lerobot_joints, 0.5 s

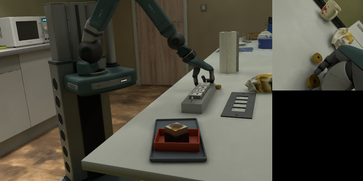R joints -43 23 124 -4 0, 421 353 18, 0 0 -100, 74 68 0, 21, tips 15 22 125, 16 72 126, 6 43 74. Torso joints 470. Base. Camera 1216 -565 318, -80 55 -24, 58 81 -8
{"j1.pos": -42.6, "j2.pos": 22.6, "j3.pos": 124.1, "j4.pos": -3.7, "j5.pos": 0.1, "grip.pos": 21, "thumb_x.pos": 15.3, "thumb_y.pos": 21.9, "thumb_z.pos": 124.7, "index_x.pos": 15.5, "index_y.pos": 71.7, "index_z.pos": 125.6, "middle_x.pos": 6.0, "middle_y.pos": 43.3, "middle_z.pos": 74.1, "t1.pos": 469.6, "forward.pos": 0.0, "left.pos": 0.0, "turn_left.pos": 0.0}

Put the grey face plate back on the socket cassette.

{"j1.pos": -42.6, "j2.pos": 22.6, "j3.pos": 124.1, "j4.pos": -3.7, "j5.pos": 0.1, "grip.pos": 0, "thumb_x.pos": 15.4, "thumb_y.pos": 26.7, "thumb_z.pos": 123.8, "index_x.pos": 15.6, "index_y.pos": 64.9, "index_z.pos": 124.8, "middle_x.pos": 5.9, "middle_y.pos": 43.4, "middle_z.pos": 73.6, "t1.pos": 469.6, "forward.pos": 0.0, "left.pos": 0.0, "turn_left.pos": 0.0}
